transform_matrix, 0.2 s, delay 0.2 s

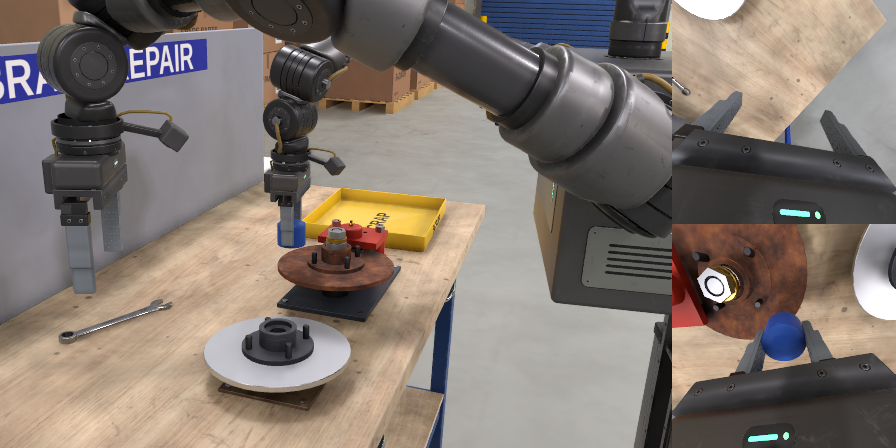R 544 -189 142, -1 0 -100, -3 100 0, 49. L 621 313 270, 0 0 -100, -27 96 0, 110. Base. Camera 234 946 544, 19 -93 -31, -98 -21 3
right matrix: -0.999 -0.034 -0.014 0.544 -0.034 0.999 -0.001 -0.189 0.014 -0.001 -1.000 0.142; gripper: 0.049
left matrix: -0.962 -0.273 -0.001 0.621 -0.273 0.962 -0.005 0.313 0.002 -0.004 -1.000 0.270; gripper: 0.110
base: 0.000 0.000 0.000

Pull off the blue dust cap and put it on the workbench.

right matrix: -0.996 0.086 -0.002 0.601 0.086 0.996 0.004 -0.139 0.002 0.003 -1.000 0.079; gripper: 0.039
left matrix: -0.962 -0.273 0.000 0.620 -0.273 0.962 -0.005 0.312 0.002 -0.004 -1.000 0.270
